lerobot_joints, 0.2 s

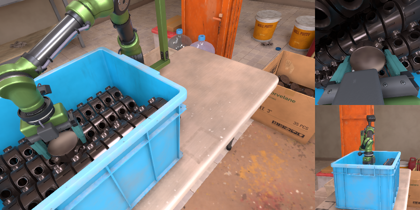R joints 31 26 -46 89 -5 86 -88, 182 -395 200, 0 0 -100, -29 -96 0, 86. Camera 602 -388 613, -56 45 -70, 70 71 -10
{"j1.pos": 31.1, "j2.pos": 26.4, "j3.pos": -46.3, "j4.pos": 89.4, "j5.pos": -5.5, "j6.pos": 86.3, "j7.pos": -88.4, "grip.pos": 92}

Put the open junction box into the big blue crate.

{"j1.pos": 31.2, "j2.pos": 26.4, "j3.pos": -46.3, "j4.pos": 89.4, "j5.pos": -5.5, "j6.pos": 86.3, "j7.pos": -88.5, "grip.pos": 100}
